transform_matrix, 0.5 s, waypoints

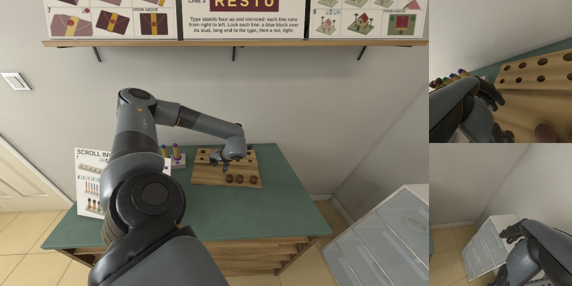R 543 -205 431, 0 0 -100, 100 0 0, 96, tips 17 -13 122, 29 106 123, 6 107 125, -18 107 121. L 432 447 108, 0 1 -100, 3 -100 -1, 47, tips 16 -15 123, 26 -78 125, 6 -78 125, -13 -40 67. Base. Head 52 37. Camera 104 69 636, 49 63 -60, 79 -62 0
right matrix: 0.002 1.000 0.001 0.543 1.000 -0.002 0.000 -0.205 0.000 0.001 -1.000 0.431; gripper: 0.096; thumb: 0.017 -0.013 0.122; index: 0.029 0.106 0.123; middle: 0.006 0.107 0.125; ring: -0.018 0.107 0.121
left matrix: 0.999 0.033 0.001 0.432 0.033 -0.999 0.009 0.447 0.001 -0.009 -1.000 0.108; gripper: 0.047; thumb: 0.016 -0.015 0.123; index: 0.026 -0.078 0.125; middle: 0.006 -0.078 0.125; ring: -0.013 -0.040 0.067
base: 0.000 0.000 0.000
head: 0.908 0.647

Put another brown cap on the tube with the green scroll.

right matrix: 0.001 1.000 0.000 0.543 1.000 -0.001 0.000 -0.205 0.000 0.000 -1.000 0.431
left matrix: 1.000 0.016 0.001 0.465 0.016 -1.000 0.009 0.405 0.001 -0.009 -1.000 0.077; thumb: 0.017 -0.015 0.123; index: 0.026 -0.078 0.124
